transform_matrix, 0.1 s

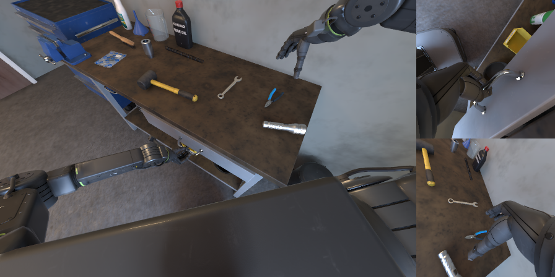R 461 -331 1132, 0 0 -100, 100 0 0, 81, tips 13 -10 103, 18 89 104, 3 90 105, -11 90 102, -24 88 86. L 429 25 778, 47 -83 -29, 21 -22 95, 0, tips 12 -36 103, 17 -44 105, 4 -44 105, -11 -50 102, -23 -40 92. Camera 119 -15 1376, 50 -10 -86, -21 -98 0
right matrix: -0.001 1.000 -0.001 0.461 1.000 0.001 0.001 -0.331 0.001 -0.001 -1.000 1.132; gripper: 0.081; thumb: 0.013 -0.010 0.103; index: 0.018 0.089 0.104; middle: 0.003 0.090 0.105; ring: -0.011 0.090 0.102; little: -0.024 0.088 0.086
left matrix: 0.858 0.209 0.469 0.429 0.508 -0.215 -0.834 0.025 -0.073 0.954 -0.291 0.778; gripper: 0.000; thumb: 0.012 -0.036 0.103; index: 0.017 -0.044 0.105; middle: 0.004 -0.044 0.105; ring: -0.011 -0.050 0.102; little: -0.023 -0.040 0.092

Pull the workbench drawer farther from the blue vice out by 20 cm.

right matrix: 0.000 1.000 -0.002 0.462 1.000 0.000 0.002 -0.332 0.002 -0.002 -1.000 1.131
left matrix: 0.853 0.270 0.447 0.391 0.513 -0.271 -0.815 0.065 -0.099 0.924 -0.369 0.776; thumb: 0.016 -0.054 0.095; index: 0.017 -0.033 0.100; middle: 0.003 -0.039 0.103; ring: -0.010 -0.047 0.101
